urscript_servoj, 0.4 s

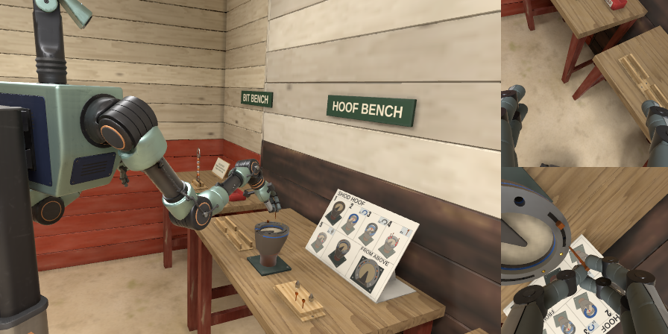R joints 31 5 77 -11 -70 -17, 712 -333 222, 60 -26 -76, 79 36 50, 0, tips 0 -6 144, 12 9 147, -12 0 143. L joints 5 0 126 0 -89 111, 545 235 279, 67 -1 -75, 27 -93 25, 126, tips 0 75 145, 12 -74 147, -12 -74 147. Torso joints 840. Base. Camera -456 -837 675, 86 46 -22, 48 -87 4
servoj([0.5397, 0.0805, 1.3486, -0.1982, -1.2271, -0.3033]) # right
rq_move(255) # right
set_thumb([0.000, -0.006, 0.144]) # right
set_index([0.012, 0.009, 0.147]) # right
set_middle([-0.012, 0.000, 0.143]) # right
servoj([0.0861, -0.0063, 2.1943, 0.0006, -1.5495, 1.9445]) # left
rq_move(0) # left
set_thumb([0.000, 0.075, 0.145]) # left
set_index([0.012, -0.074, 0.147]) # left
set_middle([-0.012, -0.074, 0.147]) # left
set_torso([0.840])
set_base([0.000, 0.000, 0.0000])

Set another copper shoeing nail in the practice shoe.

servoj([0.5302, 0.0866, 1.3522, -0.1855, -1.2148, -0.2977]) # right
set_thumb([0.000, 0.009, 0.136]) # right
set_index([0.012, -0.012, 0.136]) # right
set_middle([-0.012, -0.007, 0.139]) # right
set_thumb([0.000, 0.074, 0.146]) # left
set_index([0.012, -0.073, 0.146]) # left
set_middle([-0.012, -0.073, 0.147]) # left
set_base([0.000, 0.000, 0.0001])
